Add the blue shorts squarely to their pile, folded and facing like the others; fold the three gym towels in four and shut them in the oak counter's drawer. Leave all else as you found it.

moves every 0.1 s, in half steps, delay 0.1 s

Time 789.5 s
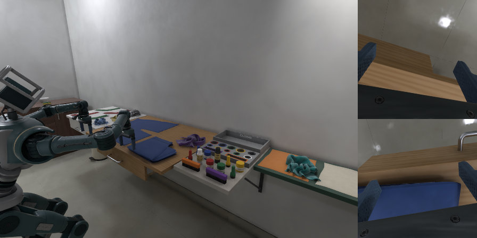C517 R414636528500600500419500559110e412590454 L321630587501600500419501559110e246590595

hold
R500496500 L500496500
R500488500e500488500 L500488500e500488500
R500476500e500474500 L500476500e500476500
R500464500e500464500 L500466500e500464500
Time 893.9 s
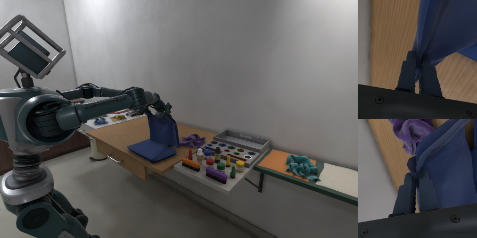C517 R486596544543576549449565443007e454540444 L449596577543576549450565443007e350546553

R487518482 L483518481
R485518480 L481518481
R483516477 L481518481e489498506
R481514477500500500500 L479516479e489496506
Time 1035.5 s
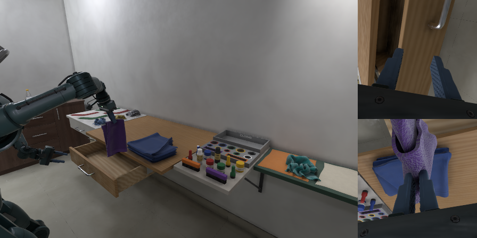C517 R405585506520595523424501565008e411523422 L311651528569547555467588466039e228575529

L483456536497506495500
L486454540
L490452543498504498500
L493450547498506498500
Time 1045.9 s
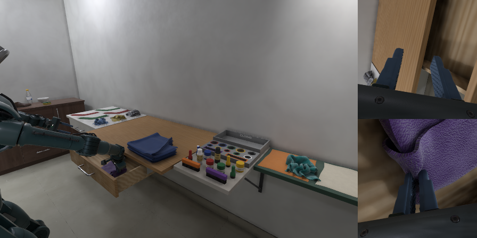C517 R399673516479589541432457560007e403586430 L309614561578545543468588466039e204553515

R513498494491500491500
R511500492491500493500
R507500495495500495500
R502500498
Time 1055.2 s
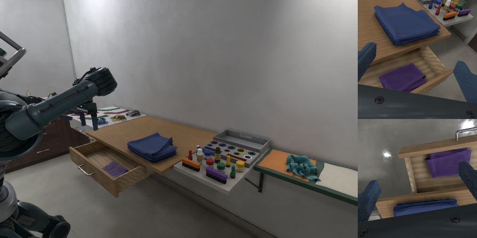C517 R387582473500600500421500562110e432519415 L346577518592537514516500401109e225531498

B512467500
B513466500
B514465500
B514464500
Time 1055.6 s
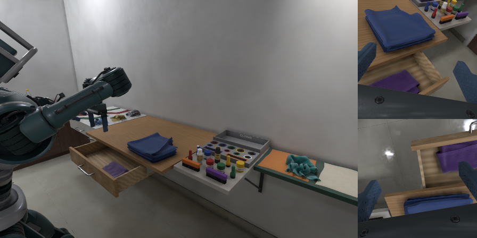C517 R402582467500600500421500562110e446519410 L361577513592537514516500401109e239531492

B515462500
B515461500
B515461500
B515461500
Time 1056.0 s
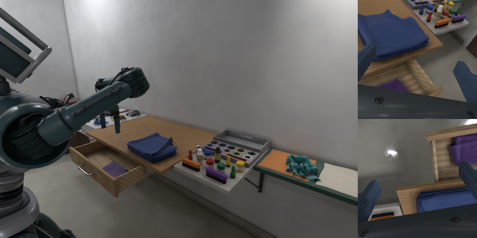C517 R418582461500600500421500562110e463519404 L377577507592537514516500401109e255531486

B515460500
B516460500
B516459500
B516459501
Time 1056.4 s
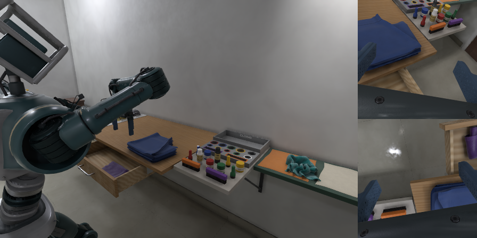C517 R436582455500600500421500562110e480519398 L395577501592537514516500401109e273531480

B515459501
B515460500
B516460500
B516461500
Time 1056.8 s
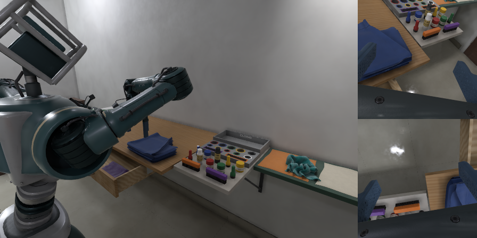C517 R453582449500600500421500562110e498519392 L412577494592537515516500401109e290531473

B515461500
B514462500
B514463500
B514464500
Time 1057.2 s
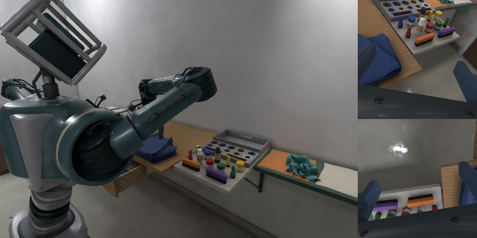C517 R470582442500600500421500562110e515519385 L429577488592537515516500401109e307531467

B514465500
B513466500
B513467500
B512468500
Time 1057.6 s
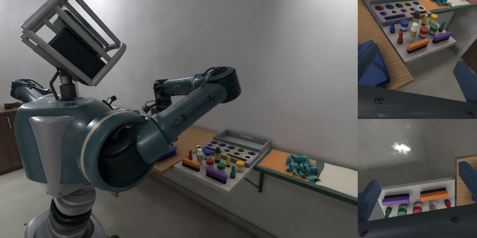C517 R486582437500600500421500562110e530519380 L445577483592537515516500401109e323531462

B512470501
B511472501
B510474500
B509475500
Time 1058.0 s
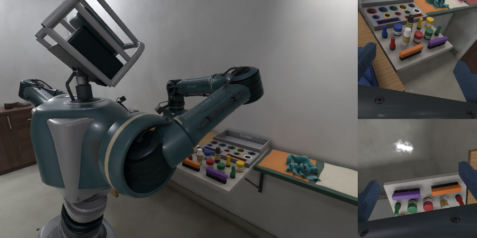C517 R498582433500600500421500561110e544519375 L457577478592537515516500401109e336531457

B509477500
B508479500
B507482500
B506484500
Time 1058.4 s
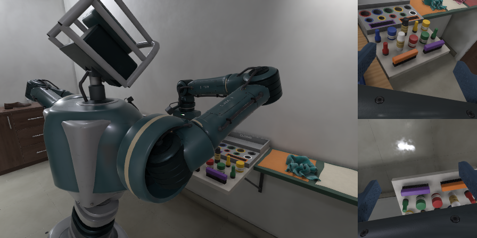C517 R508582429500600500421500561110e554519371 L467577474592537515516500401109e346531453

B506486500
B505488500
B504490500
B503492500
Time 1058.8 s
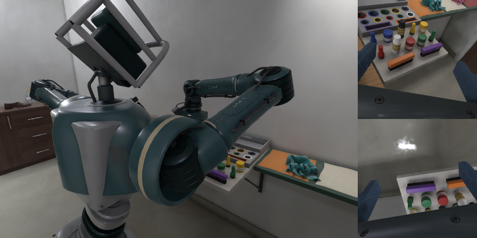C517 R514582427500600500421500561110e560519369 L473577472592537515516500401109e352531451

B502495500
B501497500
hold
B502498500
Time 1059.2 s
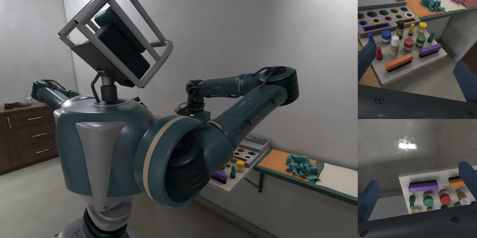C517 R516582426500600500421500561110e563519368 L475577472592537515516500401109e355531450

B505495500
B509491500
B512488500
B514486500
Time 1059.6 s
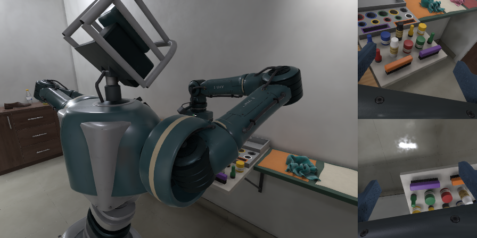C517 R520582426500600500421500561110e566519369 L479577472592537515516500401109e358531450

B517483500
B520480499
B523478499
B525475500
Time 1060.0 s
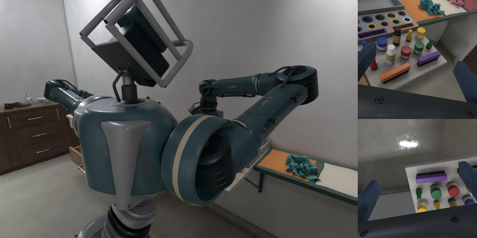C517 R531582427500600500421500562110e576519369 L490577473592537515516500401109e368531451

B527473500
B529471500
B532469499
B534467499
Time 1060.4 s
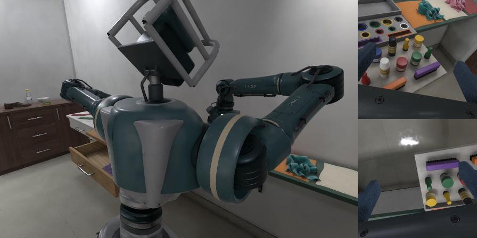C517 R548582428500600500421500562110e592519370 L507577474592537515516500401109e384531452

B535465500
B536464500
B537463500
B538462499
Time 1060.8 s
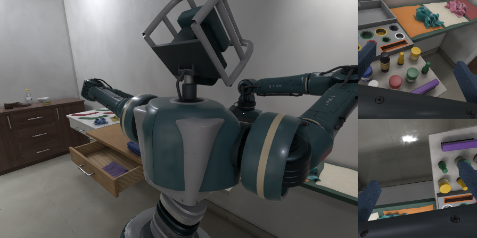C517 R570582430500600500421500562110e613519372 L529577475592537514516500401109e406531454

B539461499
B540460499
B541461500
B541461500
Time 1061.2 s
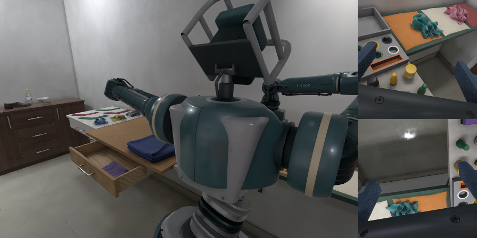C517 R594582431500600500421500562110e637519373 L553577477592537514515500401109e430531456

B540460500
B539460499
B539461499
B538463499
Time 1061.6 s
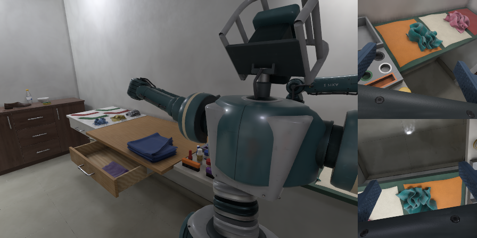C517 R618582433500600500422500562110e662519375 L578577479592537514515500401109e455531457

B537464500
B536465500
B534466500
B533467499
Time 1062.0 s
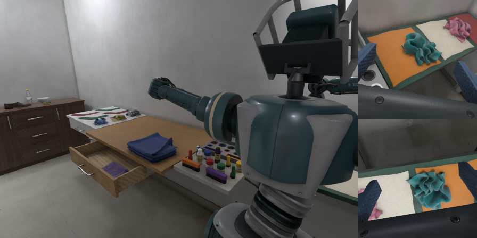C517 R641582435500600500422500562110e684519376 L600577480592537514515500401109e477531459

B531469499
B529472500
B526475500
B523477500
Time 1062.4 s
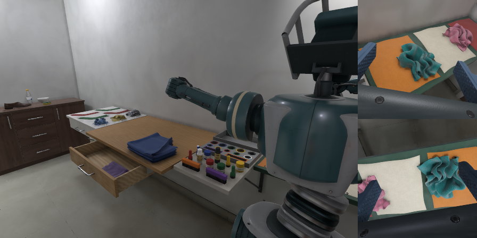C517 R659582436500600500422500562110e703519377 L619577482592537514515500401109e496531461

B521479499
B518481500
B516484500
B513487500
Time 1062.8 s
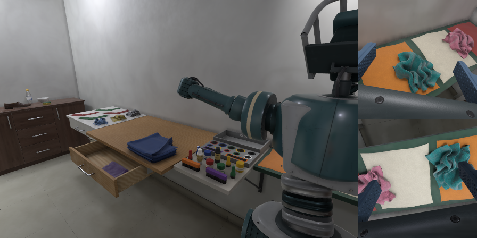C517 R672582437500600500422500562110e717519378 L631577482592537514515500401109e510531462

B510491500
B507494500
B504497500
hold
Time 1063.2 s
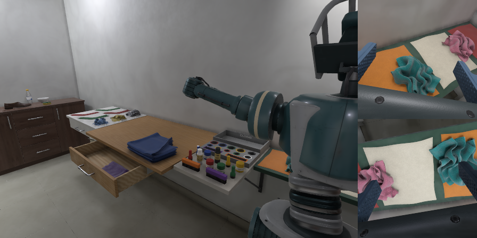C517 R677582437500600500422500562110e723519379 L636577483592537514515500401109e516531462

hold
R498514502504506503495
R497530506509512505489
R497536506511514506500
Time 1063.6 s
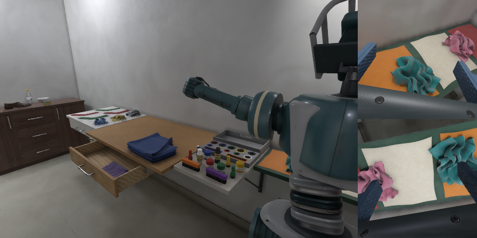C517 R677584437499600502424498564102e724519379 L636577483592537514515500401109e516531462

R495536505509516505495
R495534505509516505500
R497534508511514506495
R497534506511514506500
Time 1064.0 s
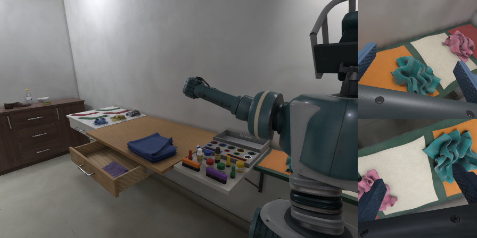C517 R676591439495599510432489572090e726523378 L636577483592537514515500401109e516531462

R497534506509514507494
R497534506509516507500
R497534506509516505495
R497534506511514506500e505510497
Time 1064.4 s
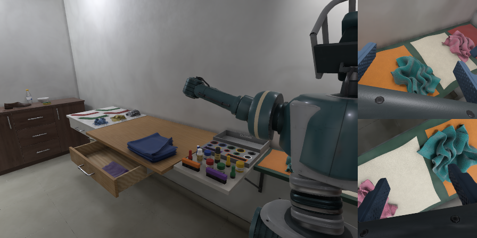C517 R675599440492598518441481579079e728527376 L636577483592537514515500401109e516531462

R497534508511514506494
R497534508509514505500
R497534506509514505495
R497534506511516506500
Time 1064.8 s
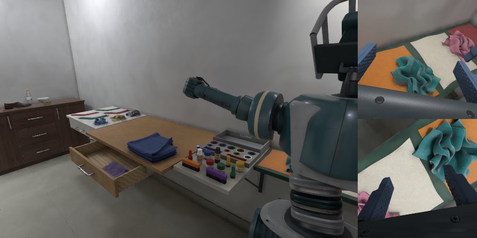C517 R674606442490596526451472582068e729530376 L636577483592537514515500401109e516531462

R497534506511516506495
R497532506509514505500
R497532506509514505494
R497534506511514506500
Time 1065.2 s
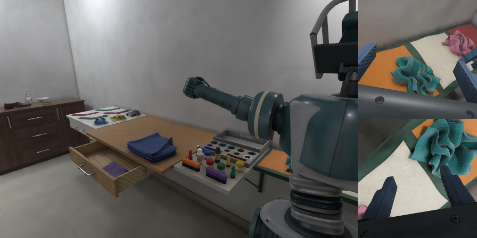C517 R674614443490593535462464585058e731535376 L636577483592537514515500401109e516531462

R497534506511514506495
R497534506509516507500
R497534506509516507495
R499534506509514505500
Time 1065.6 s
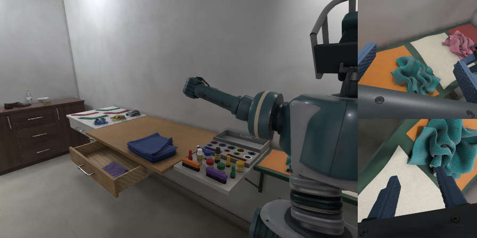C517 R673621444490590543474456586047e732543377 L636577483592537514515500401109e516531462

R499532506511514506494
R499532506511516506500e501542496
R497532506509514505500
R497520504506508503500
